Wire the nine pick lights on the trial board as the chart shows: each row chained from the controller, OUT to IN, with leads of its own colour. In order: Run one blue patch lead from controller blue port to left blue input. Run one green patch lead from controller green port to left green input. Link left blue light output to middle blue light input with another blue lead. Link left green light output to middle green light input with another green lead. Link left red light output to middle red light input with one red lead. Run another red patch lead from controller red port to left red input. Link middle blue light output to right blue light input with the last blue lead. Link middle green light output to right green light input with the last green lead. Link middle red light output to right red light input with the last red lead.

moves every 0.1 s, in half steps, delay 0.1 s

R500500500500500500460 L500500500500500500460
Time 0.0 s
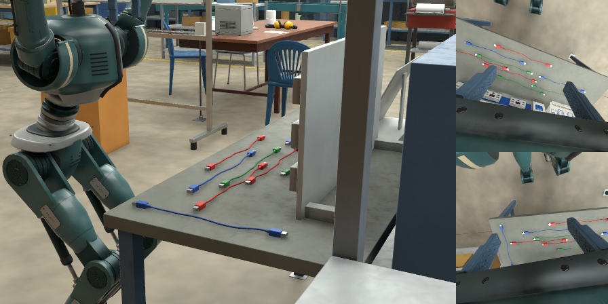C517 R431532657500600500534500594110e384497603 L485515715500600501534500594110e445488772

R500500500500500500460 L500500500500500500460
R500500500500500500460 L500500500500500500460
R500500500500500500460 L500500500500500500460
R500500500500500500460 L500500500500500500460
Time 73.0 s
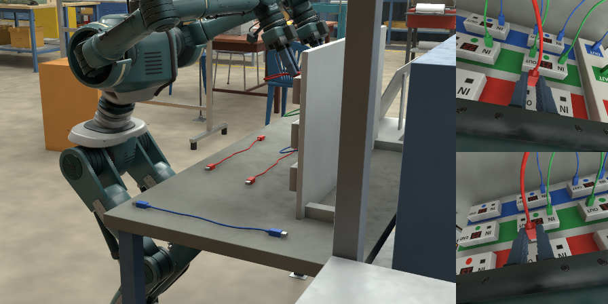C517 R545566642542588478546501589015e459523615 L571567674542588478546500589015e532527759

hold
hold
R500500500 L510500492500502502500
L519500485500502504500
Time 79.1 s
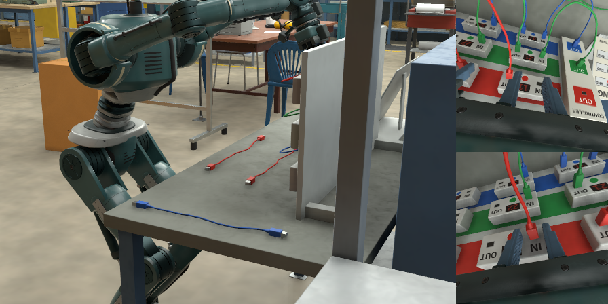C517 R566565644540589478547501588034e474528633 L568556689542588479545500589034e530523773

R448454500500514500500 L475550525500474500500
R425472485500526500500 L471554529500470500500
R413492472500536500500 L473554527500470500500
R406500466500540500500 L473554527500472500500
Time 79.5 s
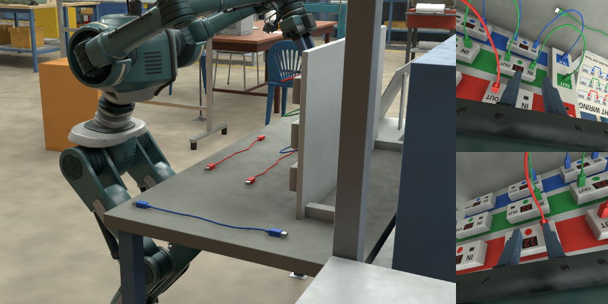C517 R554559643537589472558501582034e468523627 L563565694545588486529501596034e530524776

R406500466500540502500 L473554527500472500500
R407502468500538502500e448474460 L473554527500470500500
R413508470500540502500 L473552527500470502500
R419516471500540500500 L473552527500470502500
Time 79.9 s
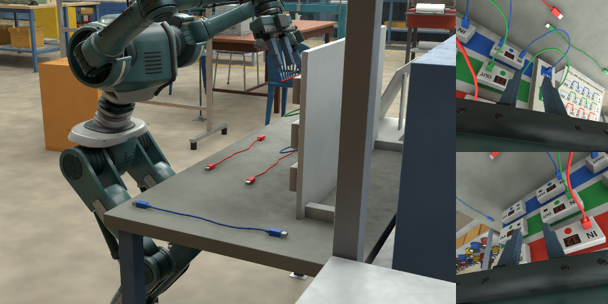C517 R533560635527588462580501559034e455516615 L556578700547588497505501600034e531527777

R431530475500540502500 L473552527500472500500
R443542478500540502500 L473552525502472500500
R457558486500540502500 L473552525502470502500e504504490
R470570491500540500500 L473552525500470502500
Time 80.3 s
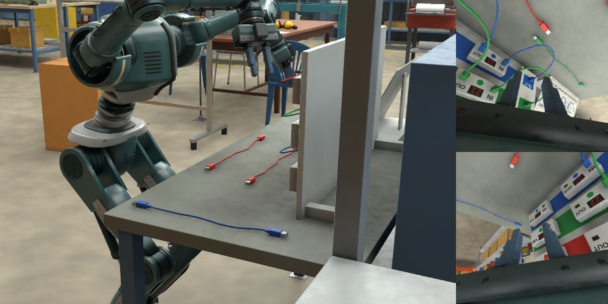C517 R521566631517588457593501538034e451517612 L551587705547588506487500599034e532529777

R482580493500538500500 L471550527500472500500
R490588496500538500500 L471552527500472500500
R494592500500538500500 L471552525500472500500
R494594500500540500500e537536512 L471552525500470500500
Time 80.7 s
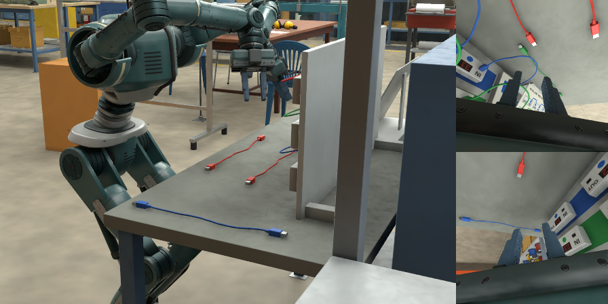C517 R517586630503588453600500507034e457525611 L544600711544588517464500593034e533532774

R496592500500540500500 L471552527500470500500
R496592500500538500500 L471552527500470502500
R496594500500538500500 L471554527500472502500
R494594500500538500500 L469554525500472500500
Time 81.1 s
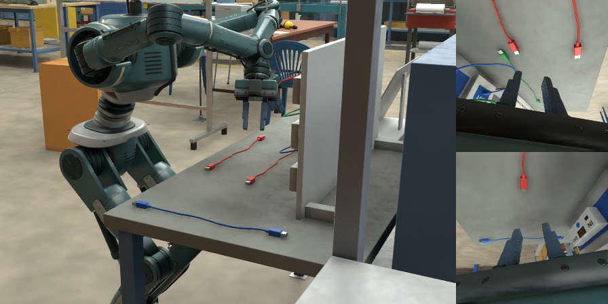C517 R516606630489588454598500478034e464534614 L538611717539588526445500583034e535537771

R494594502500538500500 L469554527500472500500
R496596502500538500500 L469554527500470500500
R496576502500530500500 L475544521500476500500
R498538500 L486522511
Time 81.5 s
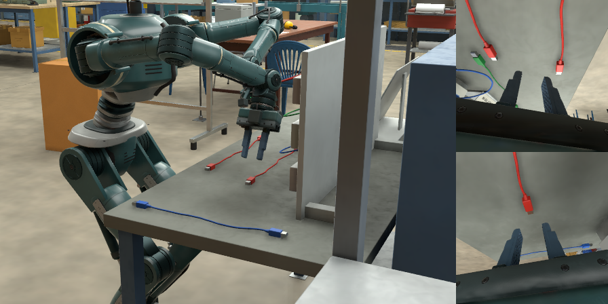C517 R515623630478588458589501455034e469544616 L532621722534588533430500572034e537542770

hold
R500498500500500498500
hold
hold
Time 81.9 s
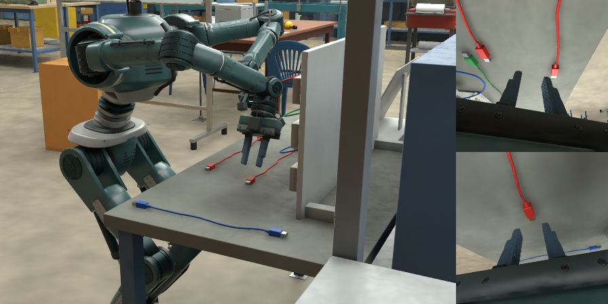C517 R515626630477588458588500452034e470547616 L531622723533588534428500570034e537544769

R500522500500492500500
R500546500500486500500
R500552500500488500500
R500540500500494500500
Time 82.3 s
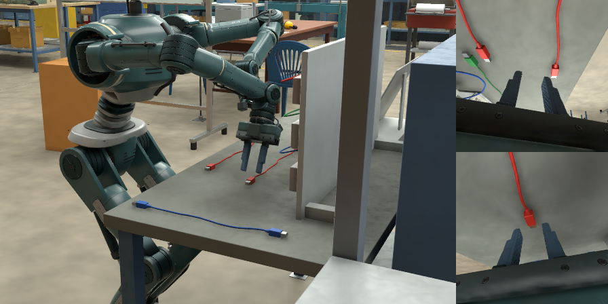C517 R515632630480588457590500457034e470549617 L531622722533588534429500570034e537544769

R500526500
R500516500
R500508500
hold
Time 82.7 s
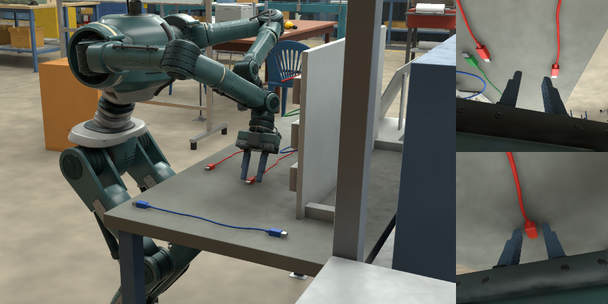C517 R515637630480588457591500459034e471553617 L532622722533588533429500570034e537544769

hold
R500500502500500500466
hold
R500500500
hold
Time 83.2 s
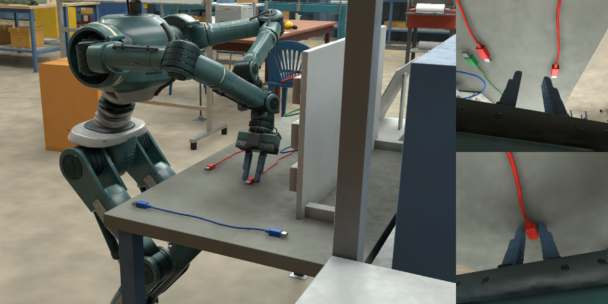C517 R515637630480588457591500459020e471553617 L532622722533588533429500570034e537544769

hold
hold
R498496500
R490478494500504500500
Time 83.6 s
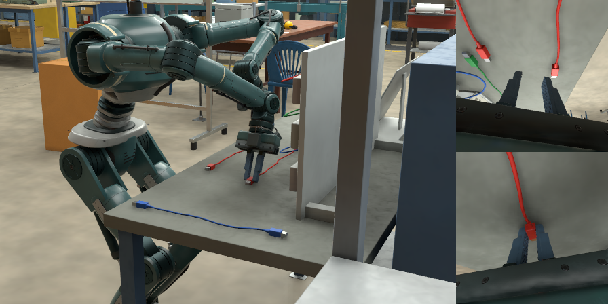C517 R515637630480588457591500459015e471553617 L532622722533588534429500570034e537544769

R475462487500506500500
R453468476500508500500
R435484469500508500500e458474456 L500502494
R426496463500508500500e452476454 L496504458
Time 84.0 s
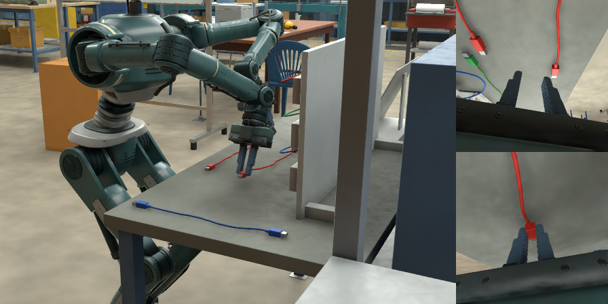C517 R508631627479588458589500455015e467549612 L532622722533588533429500570034e537544769

R426498463500508502500 L491506420
R424498463500508502500 L488510400e496508400
R424498463500508500500 L488510396
R424498463500510500500 L488510398
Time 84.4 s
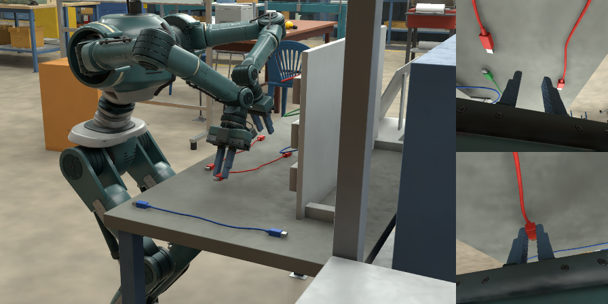C517 R490630618476588459586499449015e453544600 L530624703533588534428500570034e536546750

R426498465500508502500e432504457 L488508398
R424498465500508502500e426516457 L490508398
R424500463498508500500e420516459 L490508398
R424500463498508500500e418520465 L490510398
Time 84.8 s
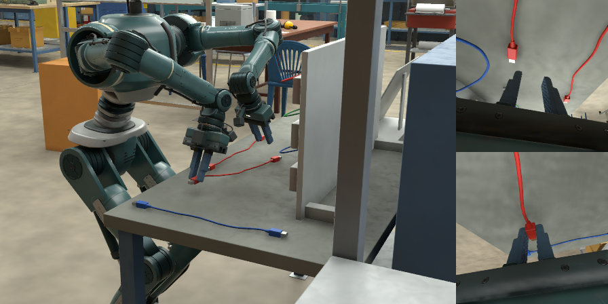C517 R475630610474588461583500444015e437546591 L527626682533588534428500570034e531550730

R431500467500508500500e419520471 L490508406
R455500480e451512486 L494506442
Re482504495 L497502478
R500498500
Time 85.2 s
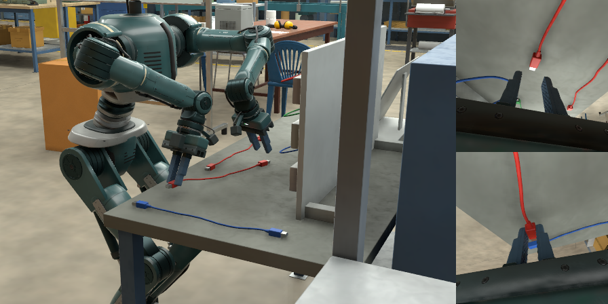C517 R465630606473588462581500441015e426548587 L526627669533588534428500570034e525553719

hold
hold
hold
L502522504500504500500
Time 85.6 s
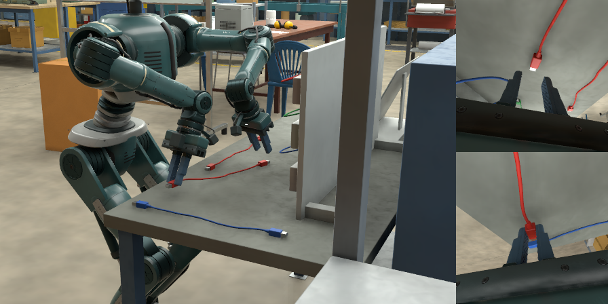C517 R465630606473588462581500441015e426548587 L526627669533588534429500570034e525553719

L500542506500508500500
L500548506
L500538502
L500526500
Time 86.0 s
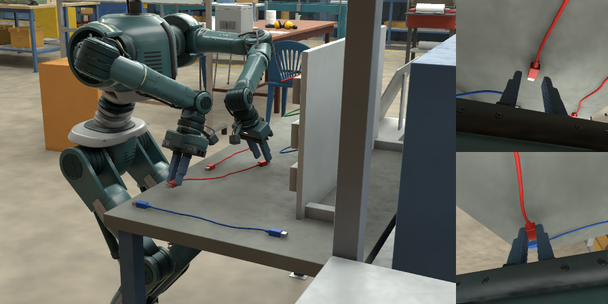C517 R465630606473588462581500441015e426548587 L526635670534588532431500572034e525558719

L500516500500502500500
hold
hold
hold
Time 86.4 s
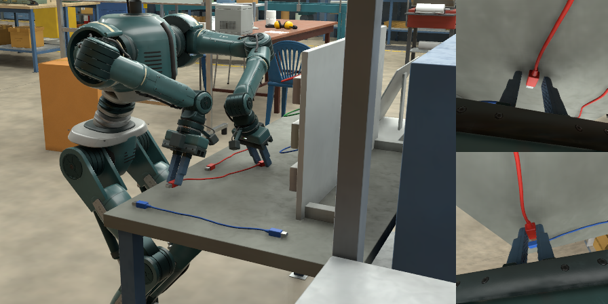C517 R465630606473588462581500441015e426548587 L526638670535588532432500573034e524559719

L500500500500500500466
hold
hold
hold
hold
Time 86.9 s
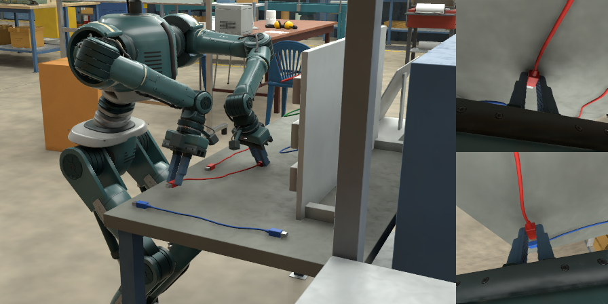C517 R465630606473588462581500441015e426548587 L526638670535588532432500573015e524559719

hold
R502494502500498500500 L500484500500504500500
R504482506500494500500 L500452502500512500500
R509460514500486500500 L500426510500518500500
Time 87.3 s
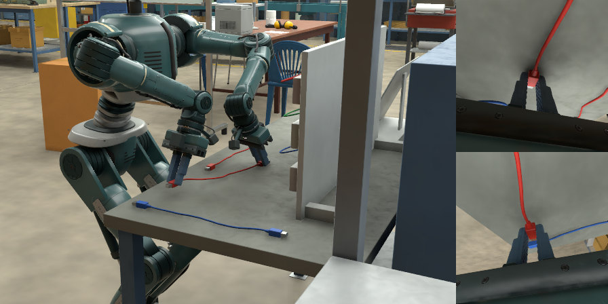C517 R465630606473588462581500442015e426548587 L526637670535588532433500574015e525558719

R513434521498476500500 L501414520500522500500
R517418529498470502500 L503410528500524500500
R519410533500466502500 L503406532500526500500
R522410535500466502500 L503408530500526500500
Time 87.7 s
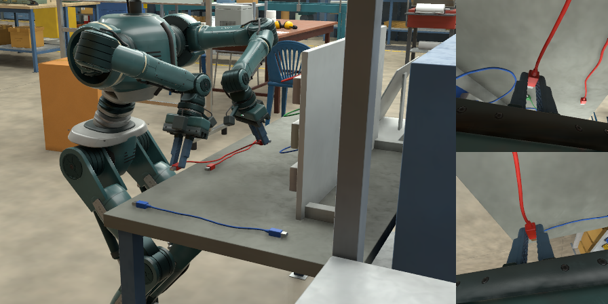C517 R468617610479588457589500455015e426543588 L526620673540588525445501583015e528546727

R522408535500466500500e505448516 L501408530502526500500
R522408535500464500500 L501410530502524500500
R522410535500464500500 L501408530502524500500
R524410535500464502500e501450520 L501408528502524500500
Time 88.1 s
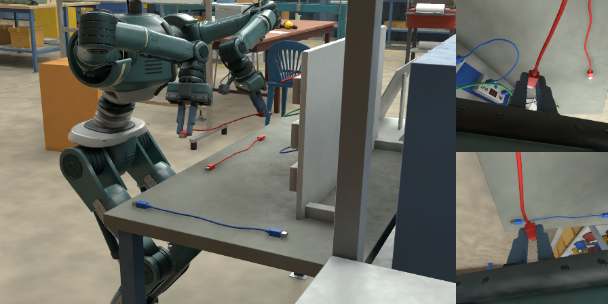C517 R472598618490588453598500479015e427532591 L527600680544588517462501592015e530534738

R524410537500466500500e497434528 L499408528500526500500
R526408537500466500500e495436530 L499410528500526500500
R526410539500464500500e497450528 L499410528500526500500e488454557
R530414539500464500500e501458526 L501414524502524500500e478446555
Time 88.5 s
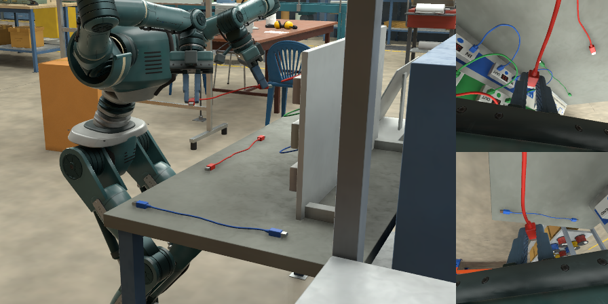C517 R477579625502588452600500505015e426520596 L527580686546588509480501598015e530524750

R536418539500466500500e499448534 L505416522500524500500e478452553
R544428538500466500500e508452536 L515426517500524500500e486472551
R556440538500464500500e519468531 L529438513500524500500
R570454535500464500500 L542452506502524500500
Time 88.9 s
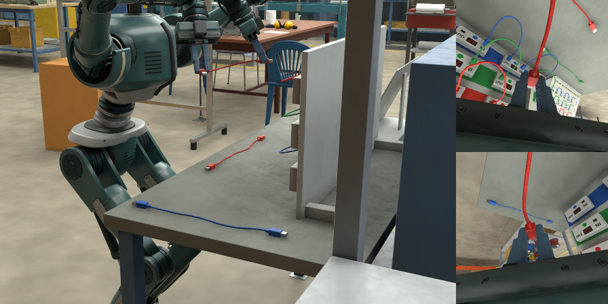C517 R484562634514588455595500530015e427510603 L528563690547588500498501600015e526515762

R581466533500464500500 L552466500500524500500
R591480532500464500500 L564480493500524500500
R599492532500464500500 L574490489500524500500
R605498530500464498500 L577496487500522498500
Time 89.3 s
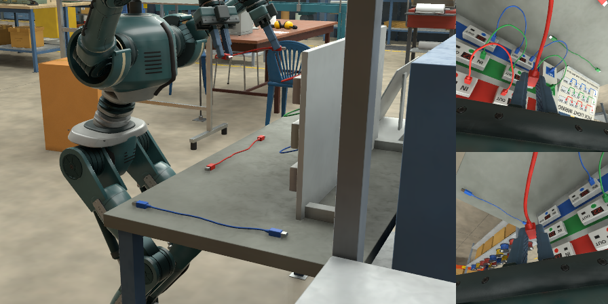C517 R501554641524588460584501554015e436508609 L538555691546588492516500599015e527517768

R607500529500464498500 L579498485500522498500
R607500529500466498500e557512534 L579500485500522498500
R609500529502466498500e561522533 L579500485500524500500
R609502531502464498500e563530533 L579500485500524498500
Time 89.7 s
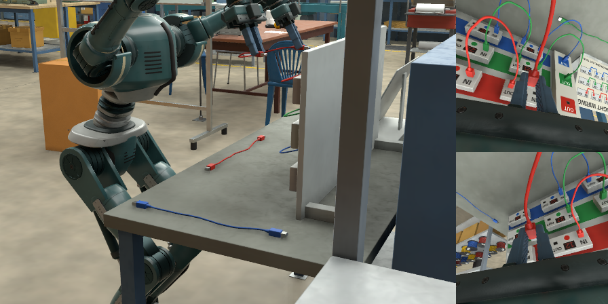C517 R526553648535588468565501576015e453512617 L557555687544588484534500594015e530523770

R609504531500464498500 L579500483500522498500
R585502524500472498500 L560500487500516498500
R542500510 L530498495
hold
